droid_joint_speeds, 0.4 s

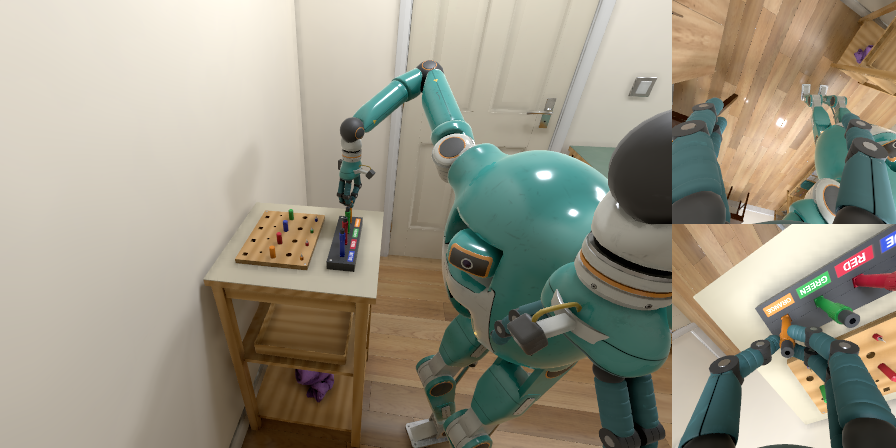R joints 71 128 -71 133 -74 66 163, 267 -444 958, 1 0 -100, 77 64 1, 6, tips 0 -11 145, 12 12 146, -12 11 146. L joints 27 127 15 106 -47 102 -60, 318 371 1203, 0 0 -100, 0 -100 0, 126, tips 0 75 145, 12 -74 147, -12 -74 147. Torso joints 458. Base. Camera 562 499 1525, -21 -81 -55, -97 26 -1

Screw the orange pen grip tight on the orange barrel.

[0.00, -0.01, 0.00, -0.01, 0.00, 0.00, -0.10, 0.94, 0.000, -0.023, 0.008, 0.000, 0.020, 0.006, 0.000, 0.017, 0.006, 0.00, 0.00, 0.00, 0.00, 0.00, 0.00, 0.00, 0.00, 0.000, 0.000, 0.000, 0.000, 0.000, 0.000, 0.000, 0.000, 0.000, 0.000, 0.000, 0.000, 0.000]
